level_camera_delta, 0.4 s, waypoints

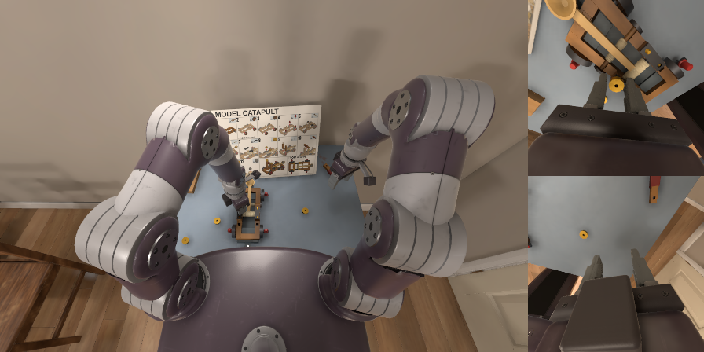R 260 631 383, -1 100 0, 85 1 52, 53. L -93 726 328, -1 100 0, 51 1 -86, 33. Base. Head 0 57. Camera 803, 0 84 54, 100 0 0

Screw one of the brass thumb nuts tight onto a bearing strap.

R500500500 L500501500500482500467 B500500500
